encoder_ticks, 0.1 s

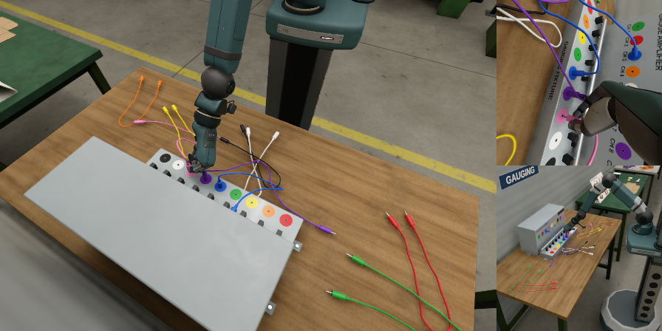R joints 11 47 105 -13 -64, 649 -141 903, 21 -59 -78, 79 57 -22, 1, tips 15 35 125, 16 57 126, 7 45 64. Torso joints 709. Camera 929 136 1447, -51 -20 -83, -35 94 -1
2175,2586,3242,1896,1324,1,15,35,125,16,57,126,7,45,64,709

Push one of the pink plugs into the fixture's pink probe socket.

2176,2590,3242,1896,1314,0,16,48,121,18,44,122,7,45,63,708
